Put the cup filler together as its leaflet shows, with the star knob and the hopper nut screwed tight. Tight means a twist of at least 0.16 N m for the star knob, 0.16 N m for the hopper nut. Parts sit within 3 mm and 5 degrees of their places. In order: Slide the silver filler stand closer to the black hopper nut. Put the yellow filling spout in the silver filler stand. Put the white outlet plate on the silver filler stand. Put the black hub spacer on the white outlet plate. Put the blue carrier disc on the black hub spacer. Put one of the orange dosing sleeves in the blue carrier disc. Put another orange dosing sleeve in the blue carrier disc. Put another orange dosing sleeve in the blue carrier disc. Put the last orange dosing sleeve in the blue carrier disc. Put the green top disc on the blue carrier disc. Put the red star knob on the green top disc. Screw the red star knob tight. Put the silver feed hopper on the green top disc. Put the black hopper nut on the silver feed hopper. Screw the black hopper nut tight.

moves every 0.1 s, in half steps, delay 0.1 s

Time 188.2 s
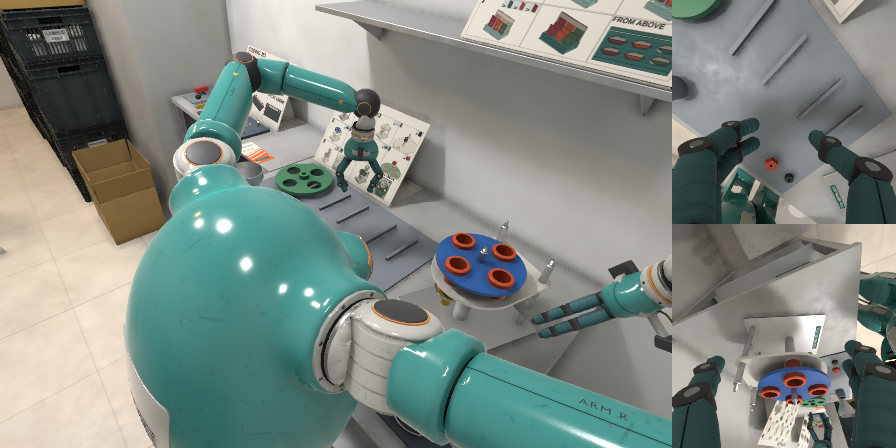C538 R606622352484590540407500462126t500425646i512574647m488574647e580571263 L517640479500600499599500488053t500536645i512465647m488466647e442570480

L444518592e457506499
L446518591
L444518590
L444518592
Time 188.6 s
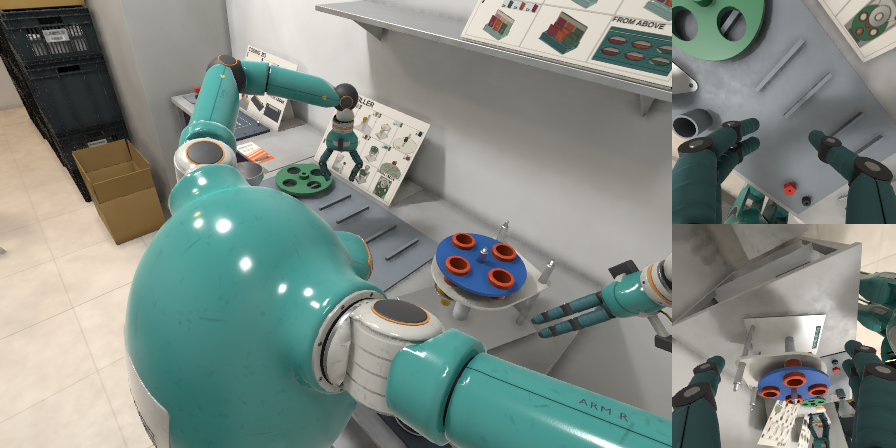C538 R606622352484590540407500462126t500425646i512574647m488574647e580571263 L505644499500600499599500488053t500536645i512465647m488466647e433572480

L444516592
L444518592
L444518590
L446518591
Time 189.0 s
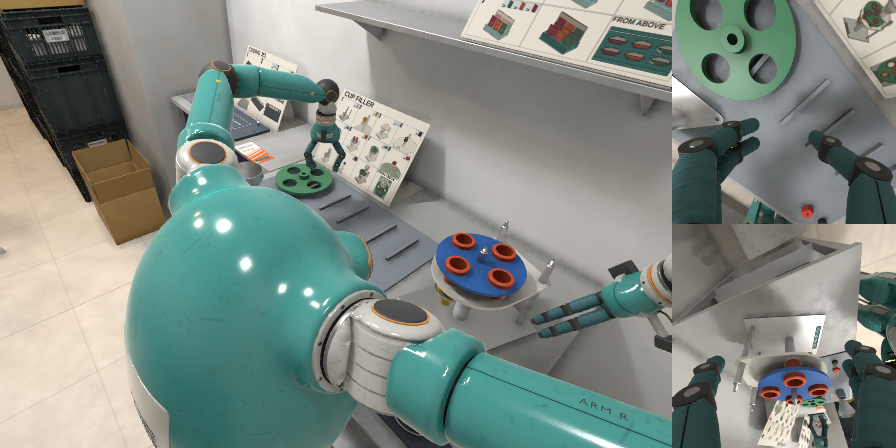C538 R606622352484590540407500462126t500425646i512574647m488574647e580571263 L494647517500600499599500488053t500536645i512465647m488466647e431575480

L446518591e515516505
L446520591
L450522583
L464530556
